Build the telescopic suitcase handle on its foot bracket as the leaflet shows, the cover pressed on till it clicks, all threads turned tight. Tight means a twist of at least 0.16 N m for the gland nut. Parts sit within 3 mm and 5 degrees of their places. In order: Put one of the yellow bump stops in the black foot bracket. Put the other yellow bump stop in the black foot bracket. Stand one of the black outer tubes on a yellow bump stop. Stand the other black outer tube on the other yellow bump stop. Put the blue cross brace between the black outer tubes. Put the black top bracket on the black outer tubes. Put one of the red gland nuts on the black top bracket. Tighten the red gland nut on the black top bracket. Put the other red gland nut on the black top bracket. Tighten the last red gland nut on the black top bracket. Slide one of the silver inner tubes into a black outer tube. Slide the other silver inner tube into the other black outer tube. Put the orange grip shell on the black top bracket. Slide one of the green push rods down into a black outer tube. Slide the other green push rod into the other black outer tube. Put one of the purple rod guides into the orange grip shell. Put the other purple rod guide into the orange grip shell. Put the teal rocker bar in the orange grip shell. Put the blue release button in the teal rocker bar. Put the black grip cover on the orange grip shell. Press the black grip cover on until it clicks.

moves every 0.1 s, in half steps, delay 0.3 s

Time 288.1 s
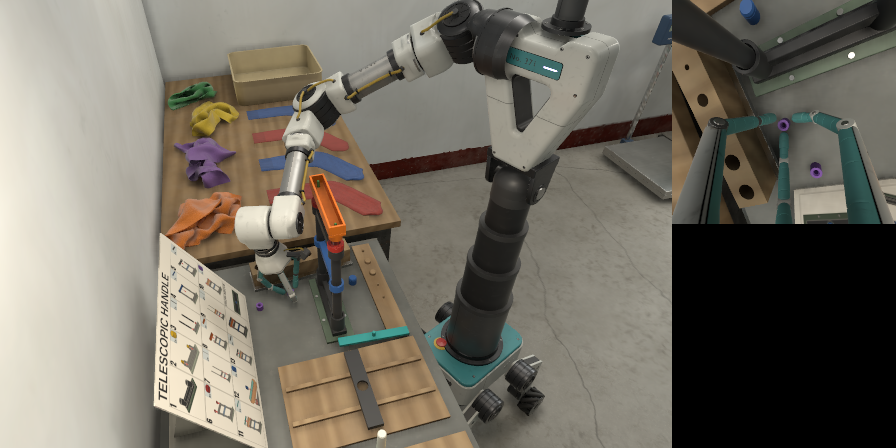C540 R466733456517597520445526421026t500481699i517510699m483510699e488635523

Rt500504499i495497499m505497499
Rt500505498i494496497m506496497
Rt500506498i493496497m507496497
hold
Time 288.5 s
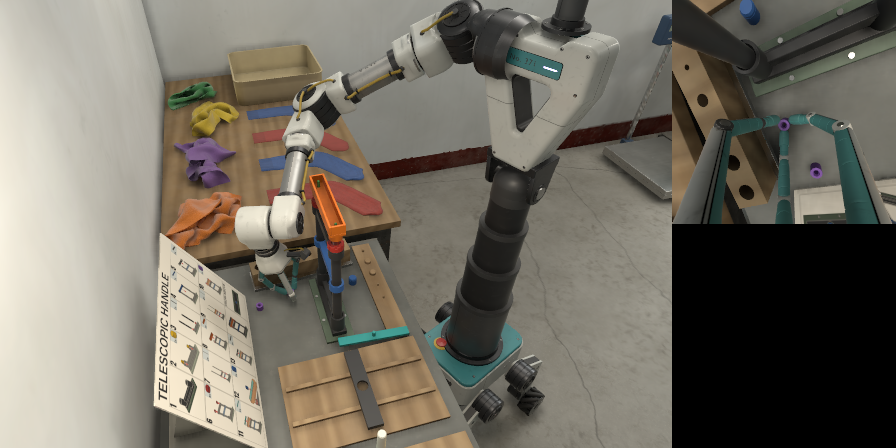C540 R466733456517597520445526421016t500486700i513508700m487508700e488635523

Ri494496498
hold
hold
R502478499
R500456497
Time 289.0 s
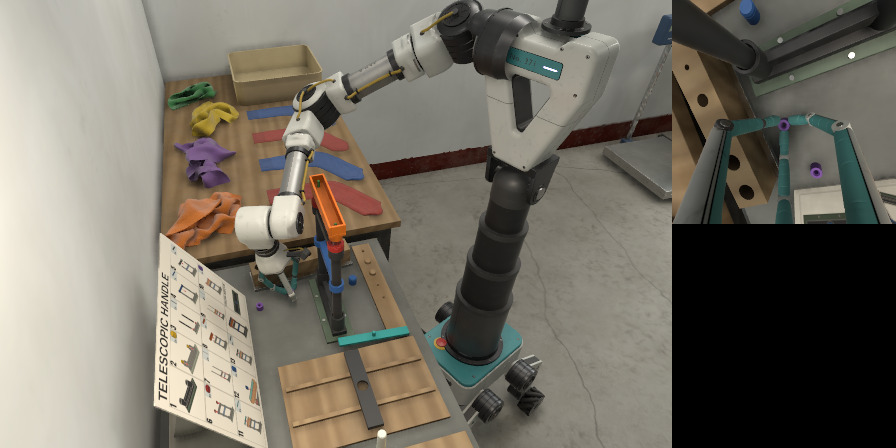C540 R466733456517597520445526421014t500487699i512507699m489507699e488635523

R500422497
R503398497
R503378500
R503368500
R503366500e478446515
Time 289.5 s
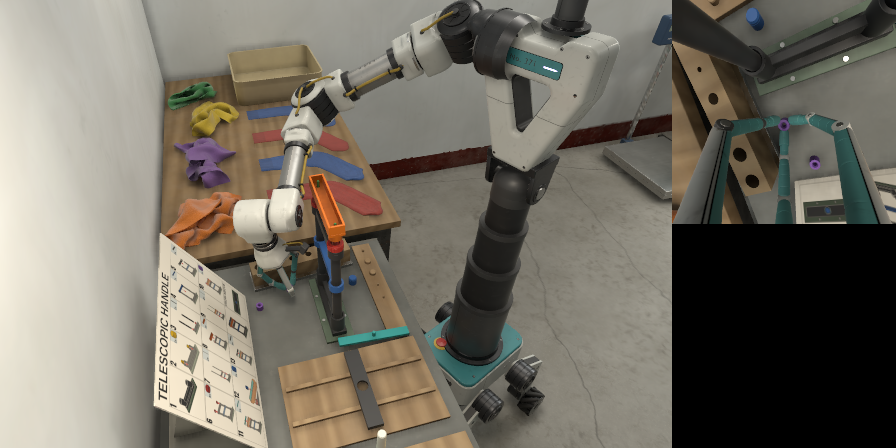C540 R466726455517597519445526421014t500487699i512507699m489507699e486633524

R502366499
R502366499e477434506
R503368500e474414506
R503368500e473392504
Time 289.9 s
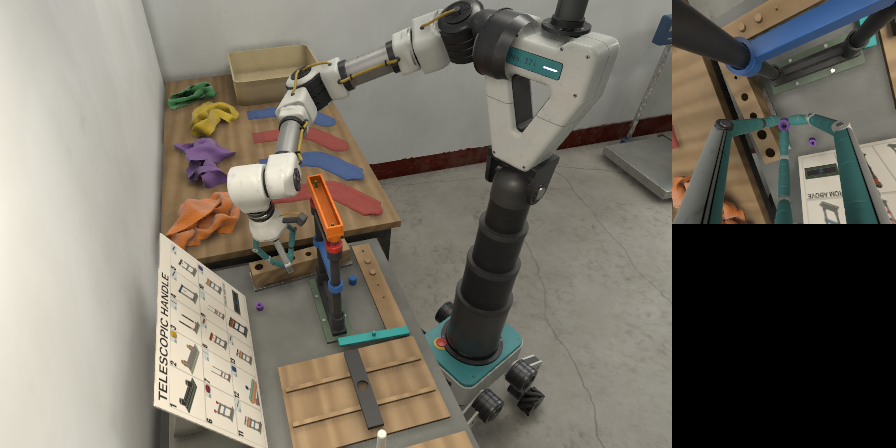C540 R466704455516597519445525421014t500487699i512507699m489507699e483624528

R506368501e477382506
R511368501e484388505
R518376503502498499500e492398512
R522398505502488499500i494495498m506495498e496414508
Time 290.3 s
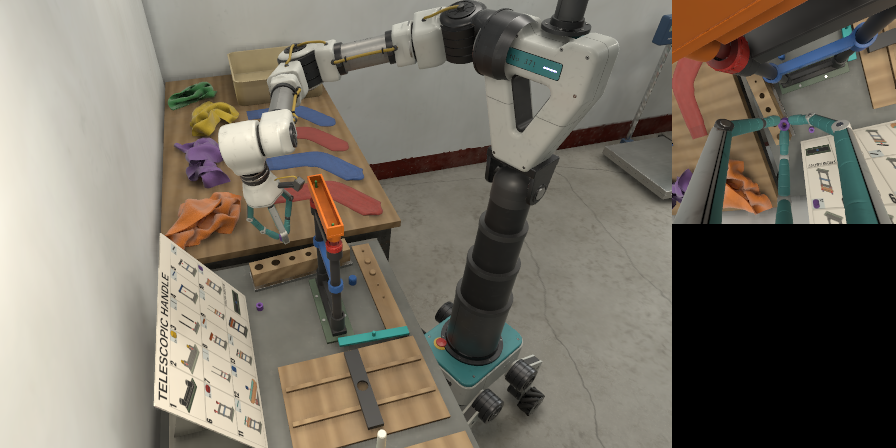C540 R466680455516597519445525421014t500487699i512507699m489507699e478609530

R524422504500476500500e499434506
R524442504500466500500
R522454502499460498500e503452500
R521462504499456498500e503462503
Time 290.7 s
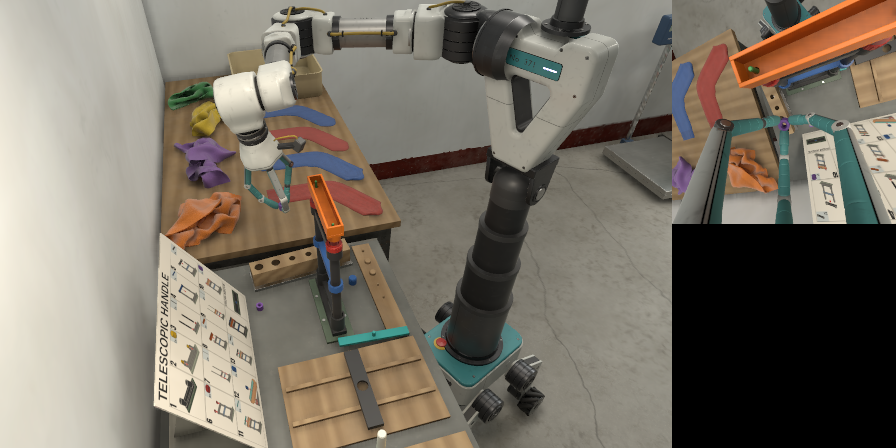C540 R468658456516597520447525419014t500487699i512507699m489507699e476590531

R521462504500456500500e504458505
R524464504498454501500e505460506
R525464506498454501500e505466506
R527464504499456498500e506470511
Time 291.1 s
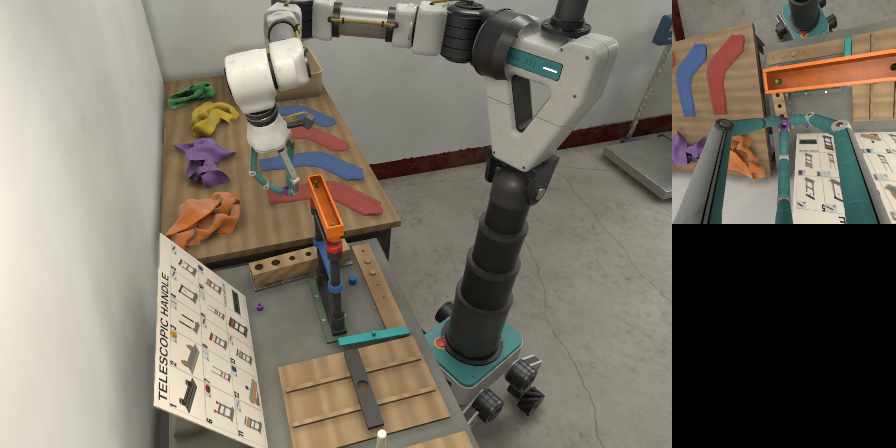C540 R471649457511597522467525409014t500487699i512507699m488507699e476581531

R528464506499456498500e507466512
R528466506499456498500e507470512
R529464507498456501500e507478515
R529466507498456501500e505488516
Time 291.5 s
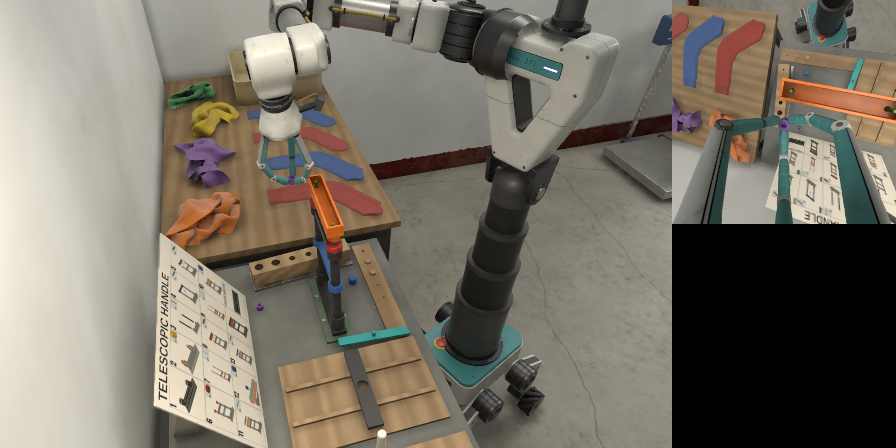C540 R474643458504597524494524403014t500487699i512507699m488507699e477575532

R529466507497456500500e507486518
R528464506499454498500e509472518
R529464507499454498500e512468521
R529464507499456498500
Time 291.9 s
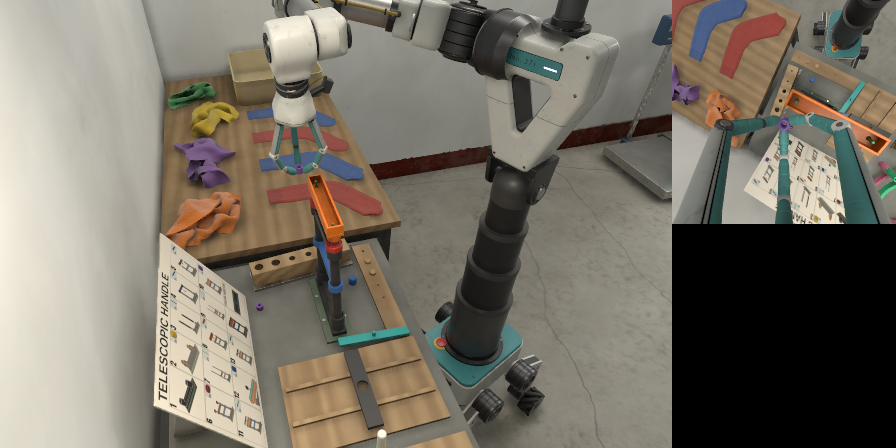C540 R479637459497597523521523405014t500487699i512507699m488507699e479570534

R529468507499456498500
R526472507499456498500
R525480506500456500500
R525498506500464500500
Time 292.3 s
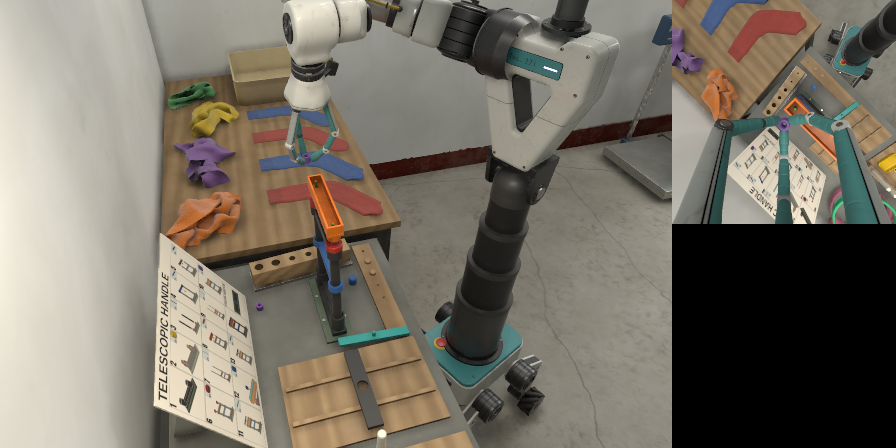C540 R483631460492598520548521415014t500487699i512507699m488507699e480564537

R522516505500472500500
R515542503499484498500
R508556501
R504552502e498526510
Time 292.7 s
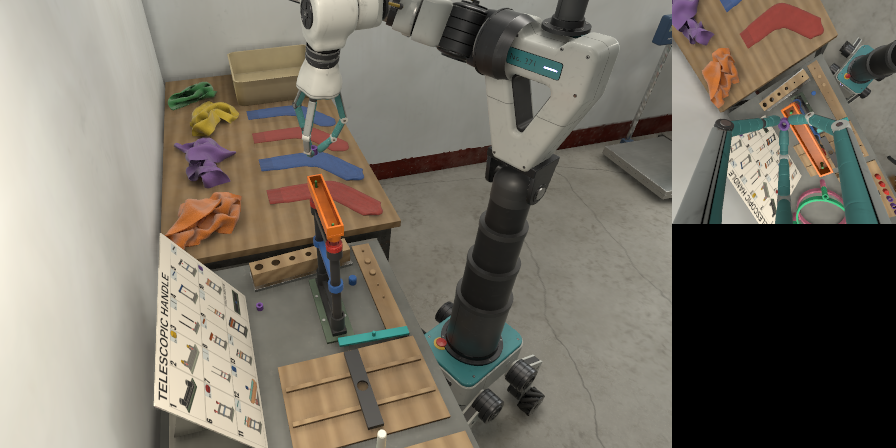C540 R487628461487598516569521430014t500487699i512507699m488507699e481564539

R503536500e500512510
R504520499e501508507
R504510499
hold
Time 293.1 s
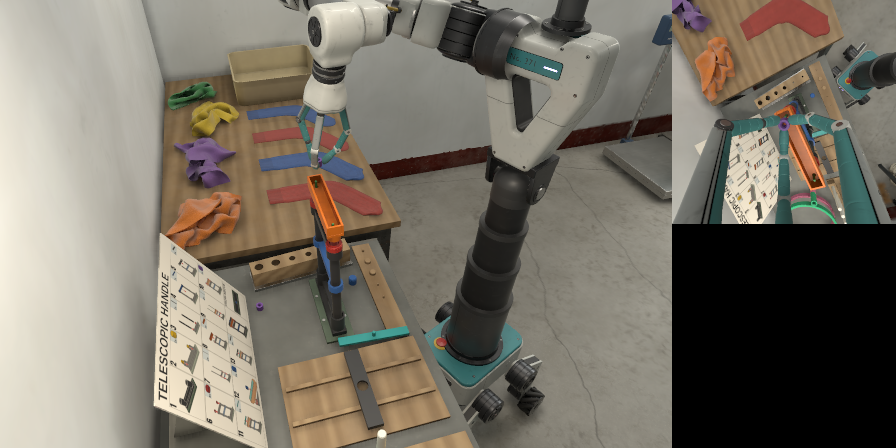C540 R488636462487598515574520436014t500487699i512507699m488507699e480568540

R502500499
hold
R504498499
hold
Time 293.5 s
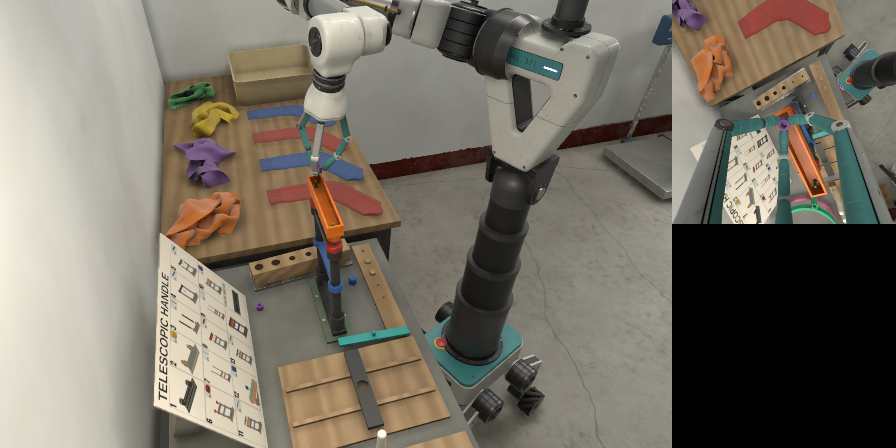C540 R488640462487598515574520435014t500487699i512507699m488507699e480569540

R503500500
R500512500
R497522500497500497500
R494526499
R494520499497500497500
hold
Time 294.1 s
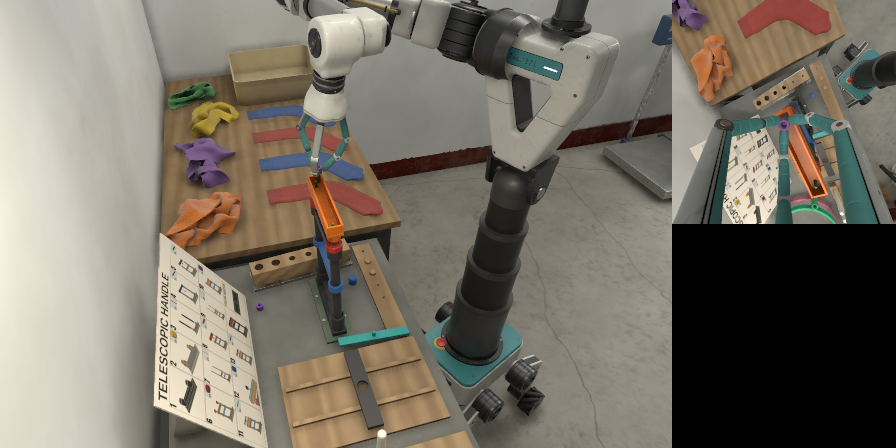C540 R488640462487598515574520435014t500487699i512507699m488507699e480569540

hold
hold
hold
Ri493497498
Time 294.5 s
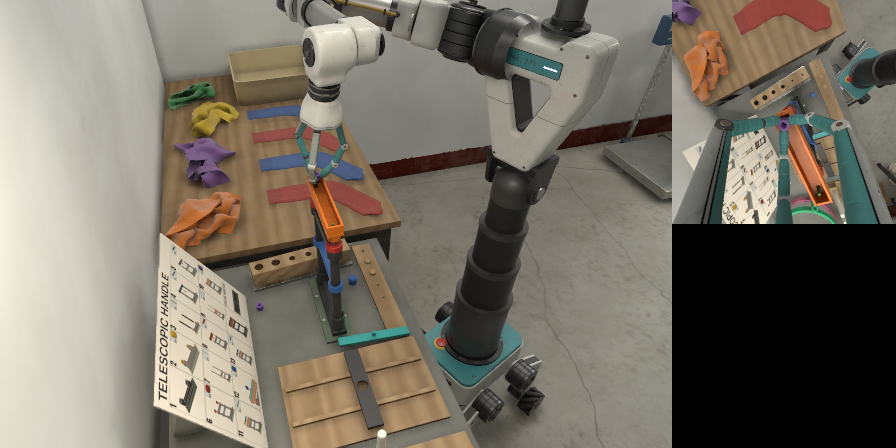C540 R487645462489598514574518435014t500487699i512507699m488507699e480572542

hold
hold
hold
Rt500503499i496498499m504497499
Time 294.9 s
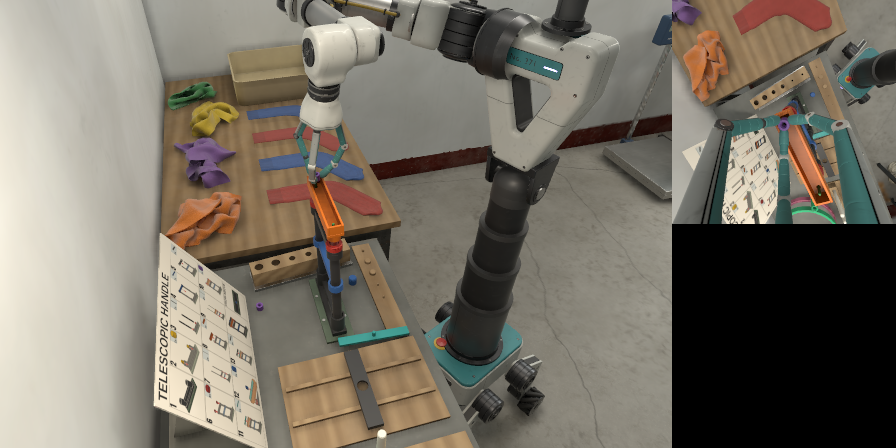C540 R487645462489598514574518435014t500487699i512507699m488507699e480572542

Rt500501500i499500500m501500500
Rt500499500i501500500m499500500
Rt500498500i502501500m499501500
Rt500498500i502501500m498501500
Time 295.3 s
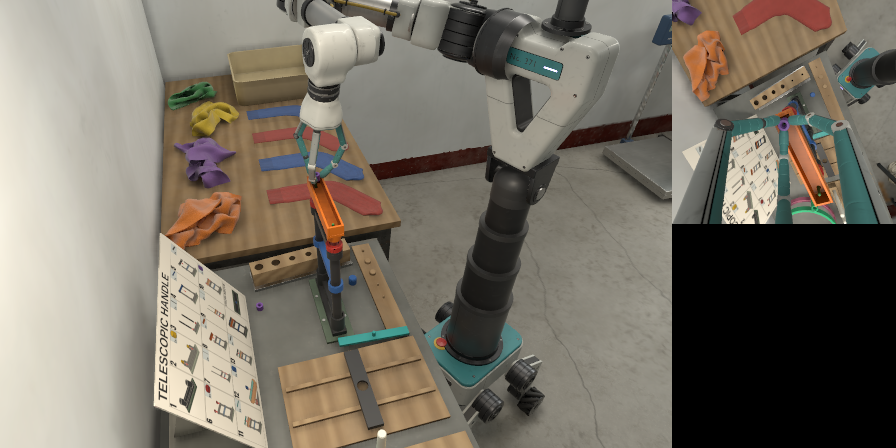C540 R487645462489598514574518435014t500487699i511507699m488507699e480572542

Rt500498500i502502500
Rt500498500i503502501m498501500
Ri504502501
Ri504502501m498501500
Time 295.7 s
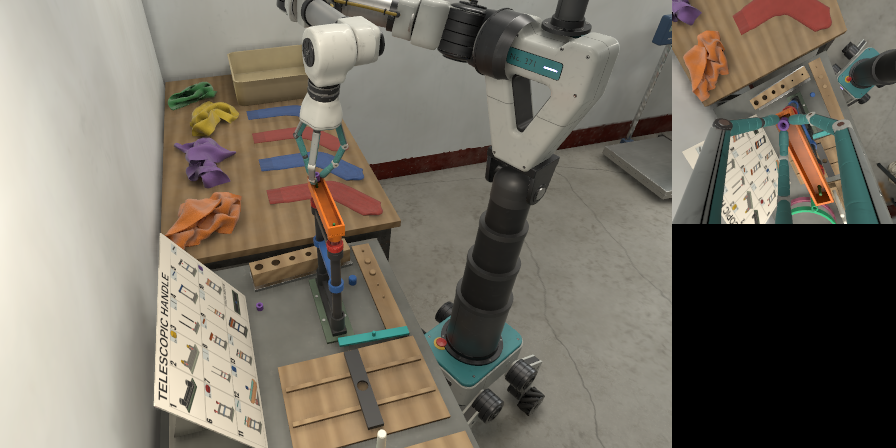C540 R487645462489598514574518435018t500485699i513508699m486508700e480572542

Ri504503501
Rm498501500
Rm498501500
hold
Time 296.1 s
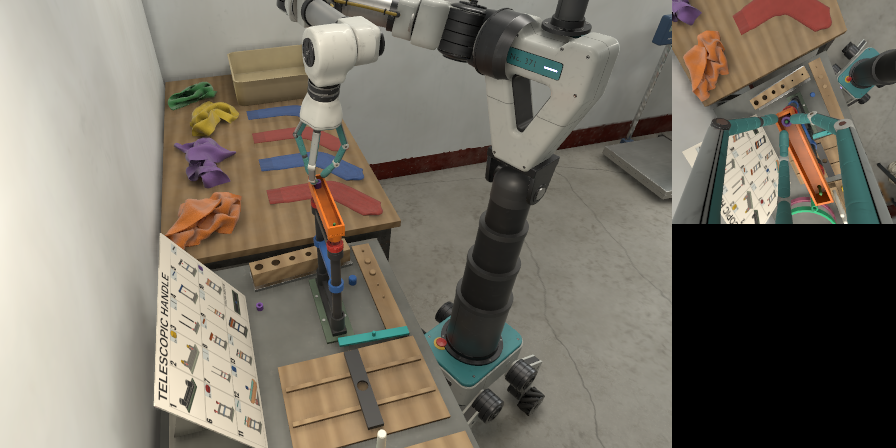C540 R487645462489598514574518435021t500483699i515509699m485509699e480572542

hold
Rm498500500
R504490499t500496500i505503501m495502501
R504472499i506503501m495503501
R500448497499502498500t500497500i504502500
R496426495497504497500i500499500m500501500
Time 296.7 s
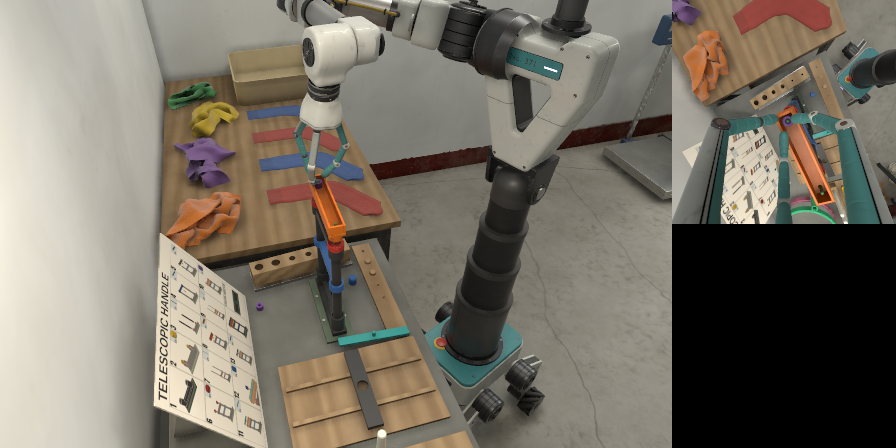C540 R487644462489598514574518435024t500483699i516510699m484509699e480572542

R480440491497506497500t500499500i498498500m501499500
R455480479496506498500
R432528470496508498500e494518489
R417560461496508498500e490528485
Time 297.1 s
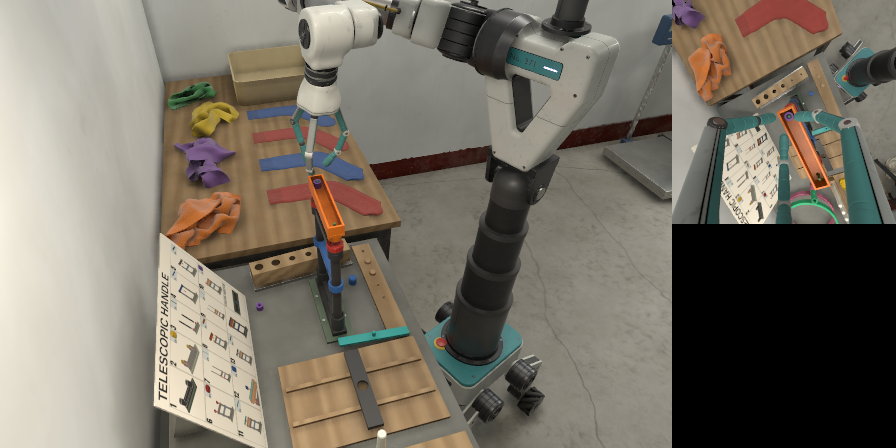C540 R486635461490599513573516434033t500479699i521512700m480512700e481569542

R412574461496508498500e488532476
R413578459496506498500
R417580464496506501500
R424584466496506501500
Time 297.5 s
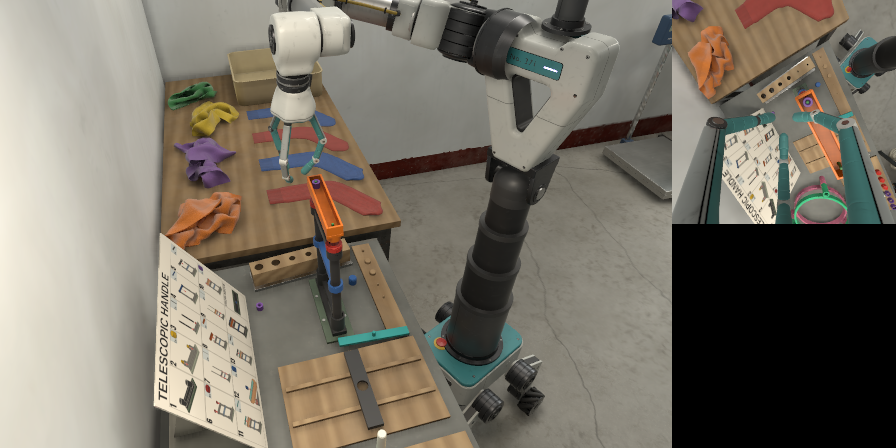C540 R473640456493599511570513430031t500478699i519511700m481511700e480571540

R433590471496506501500
R443596474494508499500
R454600478494508499500e494544479
R463604483494508499500e496544483
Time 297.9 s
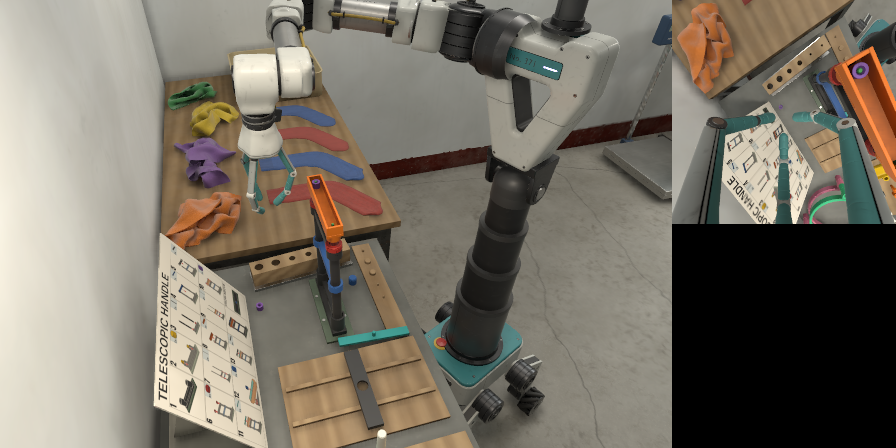C540 R458656449495599509567511427031t500478699i519511700m481511700e477577533

R474610487494506499500e497544484
R484616493494506499500
R492620496494506499500
R499624498496508501500
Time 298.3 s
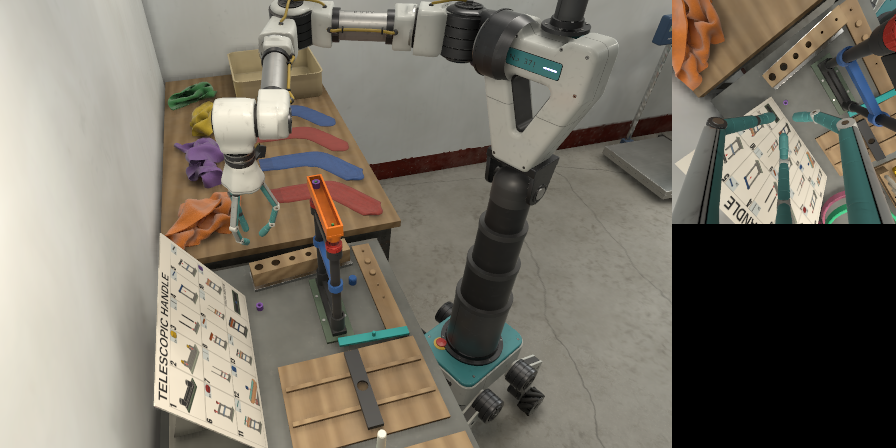C540 R449675445496600507564508423031t500478699i519511700m481511700e476585528

R501624502496508501500
R504624502494506499500e504556486
R504614502494506499500
R503594500
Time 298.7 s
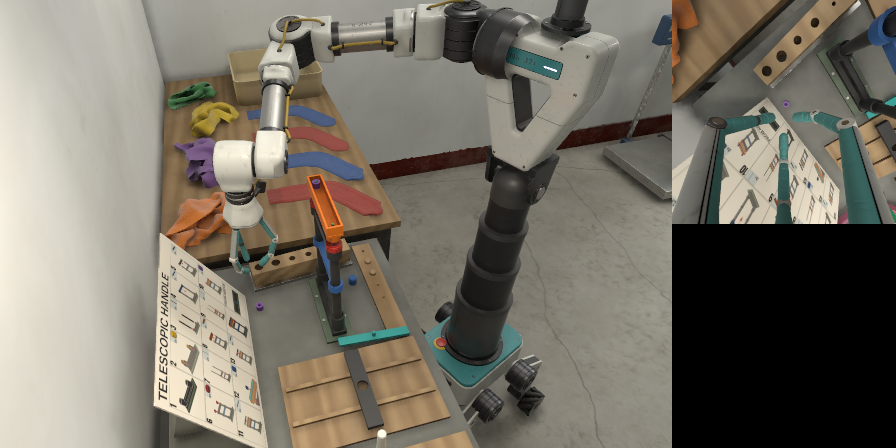C540 R447697444498600504561505421031t500478699i519511700m481511700e476595525

R503570500497504500500
R503544500
R503526500
R503514500
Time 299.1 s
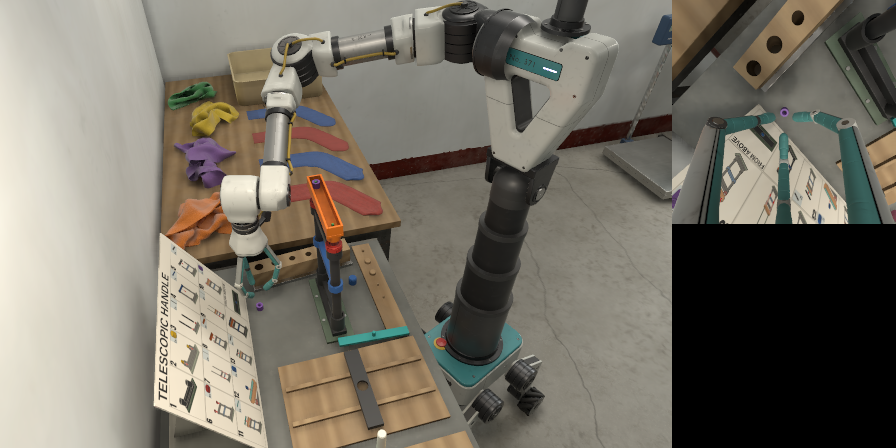C540 R447718444499600502558503419031t500478699i519511700m481511700e477605522

hold
R502500499
hold
hold
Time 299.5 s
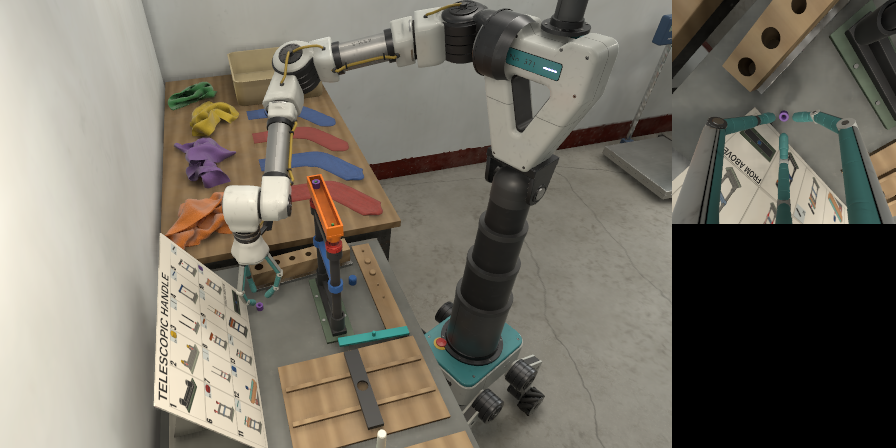C540 R447723444499600502557502418031t500478699i519511700m481511700e477609521

hold
R503506500
R503518500497500500500
R501530502
R500534500
R502530499499500498500
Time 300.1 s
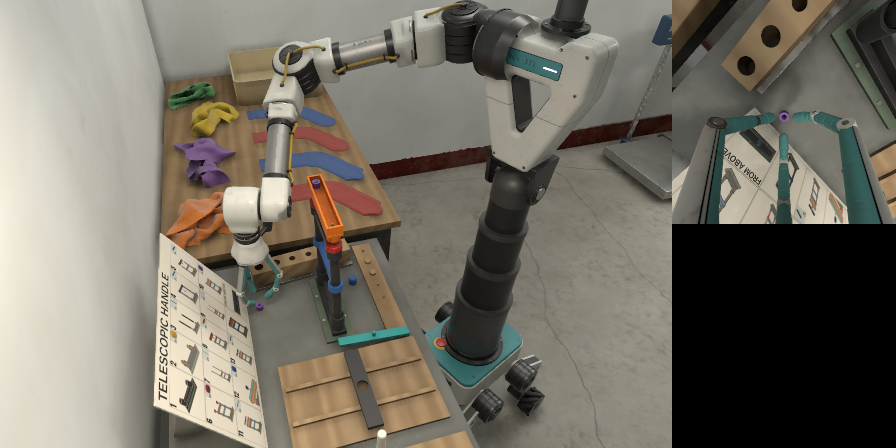C540 R447724444499600501557502418031t500478699i519511700m481511700e477609520

R504524499
R503514500
hold
hold
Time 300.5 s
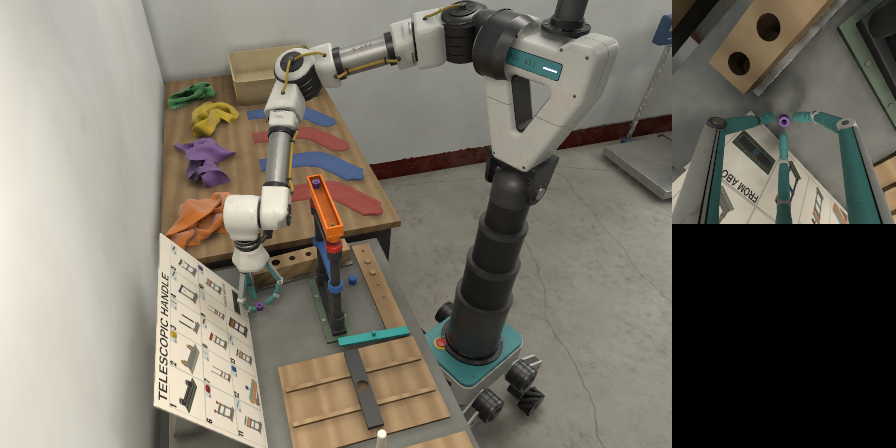C540 R447730444500600500557500418031t500478699i519511700m481511700e478612519

Rt500503500i497499500m503499500
Rt500505500i495497500m505498500
Rt500505500m505498500
Rt500505500i495497500m504497500
Rt500501500i499500500m501499500
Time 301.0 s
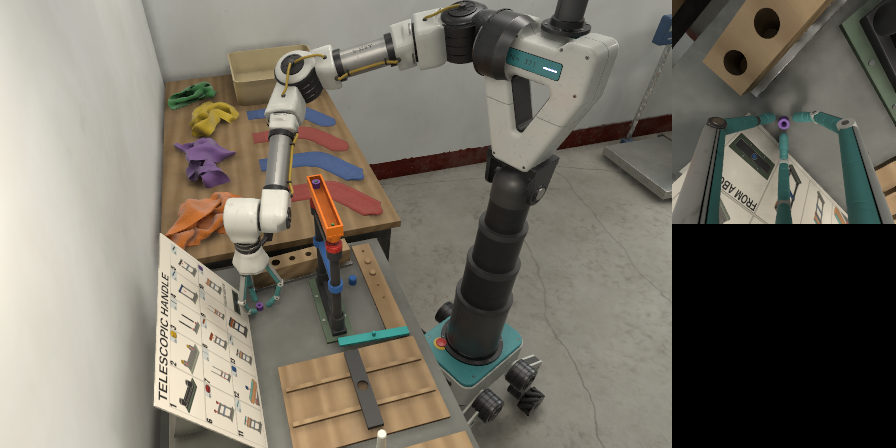C540 R447732444500600500557500418030t500479699i518510700m481510700e478614519

Rt500504499i494496498m506496498
Rt500502500i498499500m502499500
Rt500503499i496498499m503498499
Rt500505499i493497498m506497498
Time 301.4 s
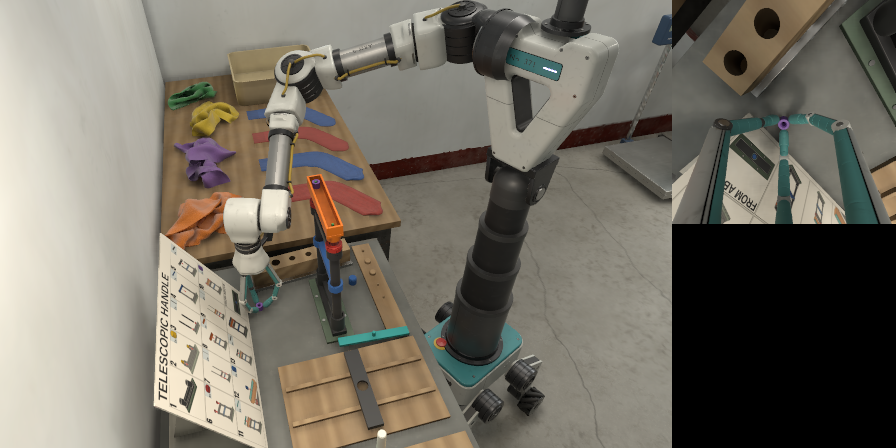C540 R447732444500600500557500418017t500485699i513507700m487507700e478614519

Ri493496497m507496497
hold
Rm507496498
Rt500505498
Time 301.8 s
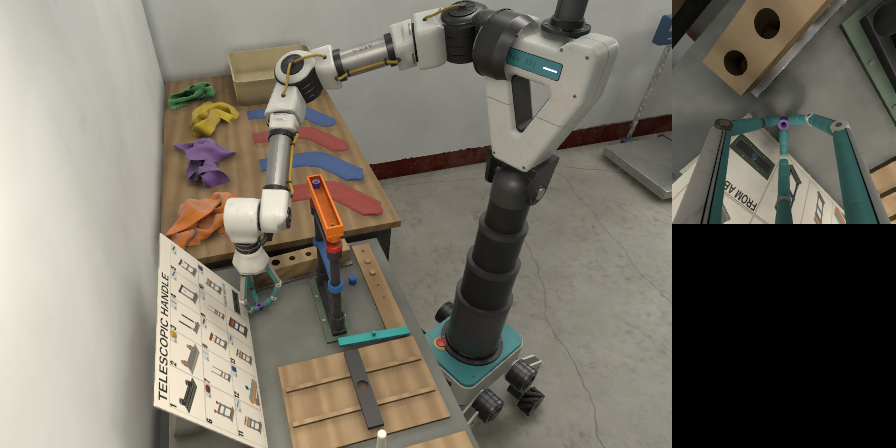C540 R447732444500600500557500418014t500486699i511507699m488507699e478614519

hold
R503494500
R503480500
R503458500
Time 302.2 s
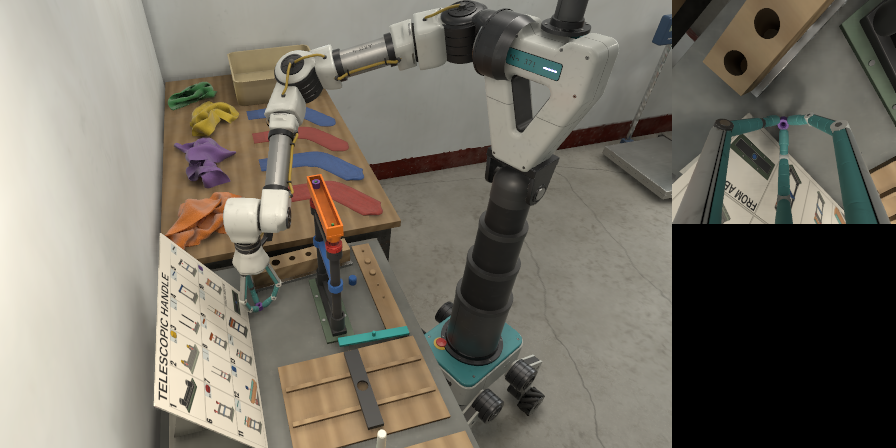C540 R447732444500600500557500418013t500487699i511506699m488506699e478614519

R502428499e491462515
R503402497e490448523
R504384499e491444528
R504376499e494444531
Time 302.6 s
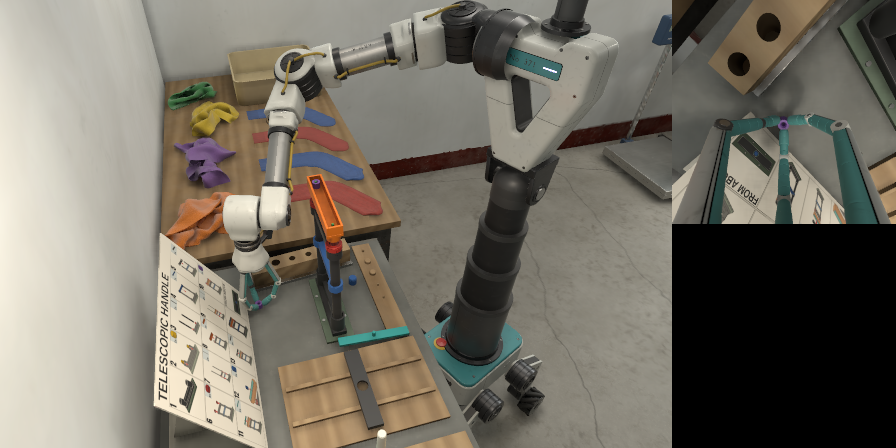C540 R447729444500600500557500418013t500487699i511506699m488507699e478612520

R503374500e494444525
R504374499
R510376497
R519378495
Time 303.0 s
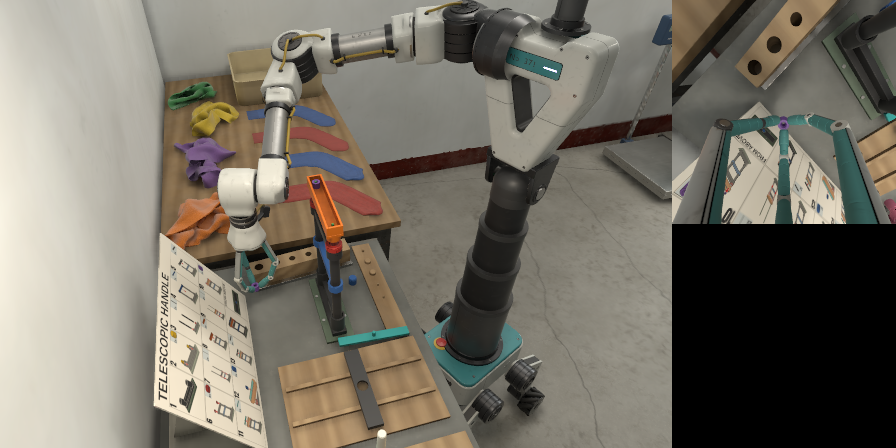C540 R447710444499600500557500418013t500487699i511506699m488507699e476602525

R527382492
R536388487
R545394482e498454501
R553400480e501452494
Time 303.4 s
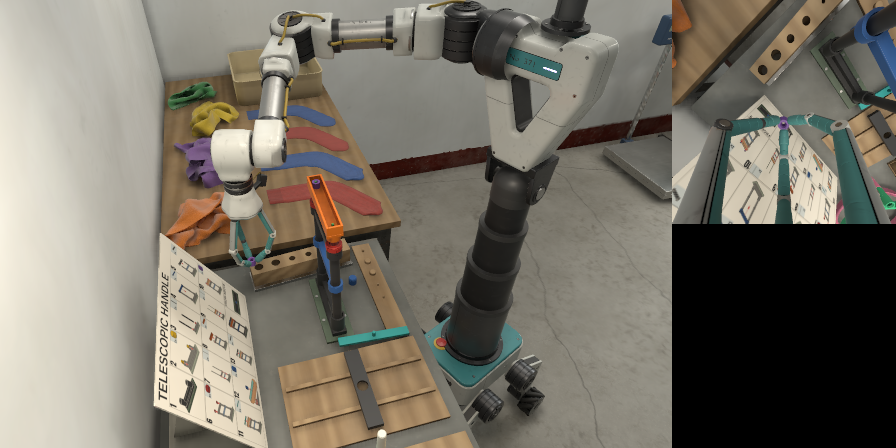C540 R448688444499600500557500418013t500487699i511506699m488507699e476593529

R562404475503500500500
R571408474
R580410469
R587416468503500497500
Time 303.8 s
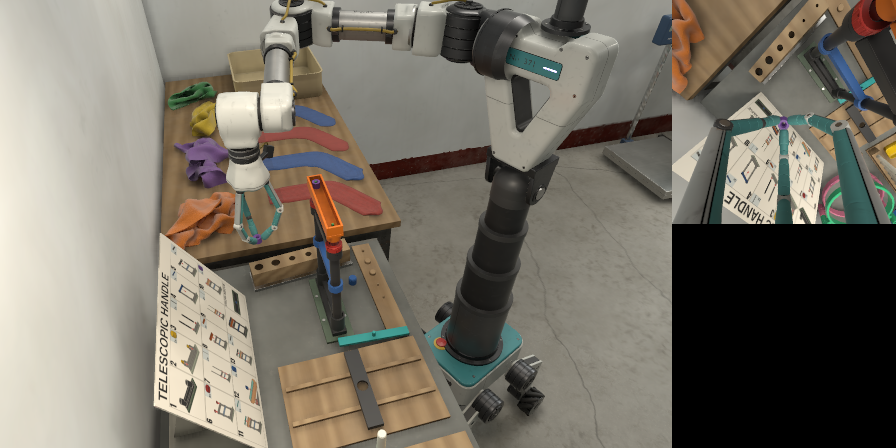C540 R455668441499600500557500418013t500487699i511506699m488507699e476584530

R593418466
R595420465
R595420465503500500500e504452461
R595422465e506450457
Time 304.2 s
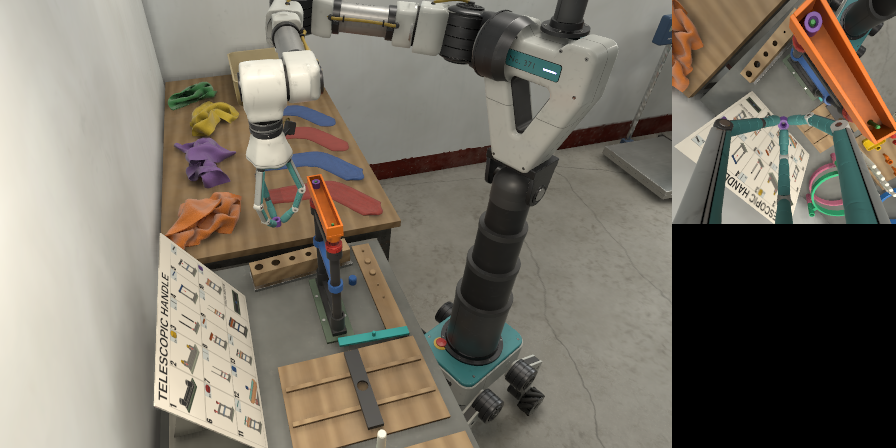C540 R469652436499600501557501418013t500487699i511506699m488507699e476577527

R590430466e508454455
R581446470502500499500e509464460
R556484480e504486473
R530518489
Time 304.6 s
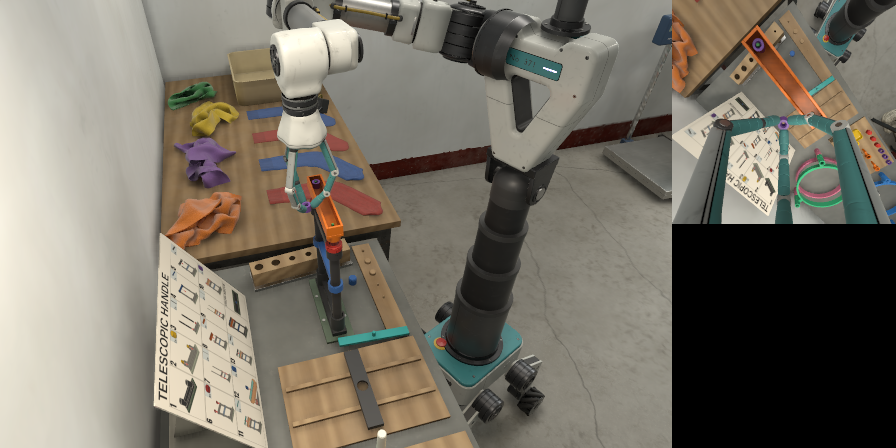C540 R485638430499600502557502418013t500487699i511506699m488507699e477569519

R510534497
R503530500
R503518500
R504510499
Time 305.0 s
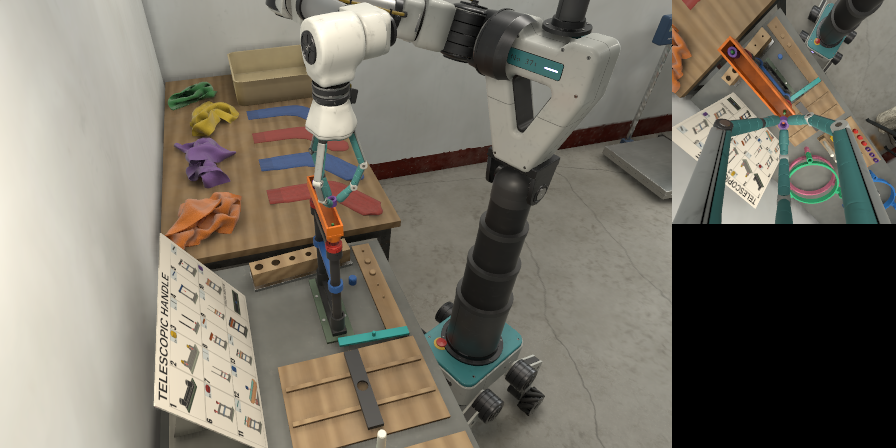C540 R496634425499600503557503418013t500487699i511506699m488507699e478565512

hold
hold
hold
R503514500497500500500
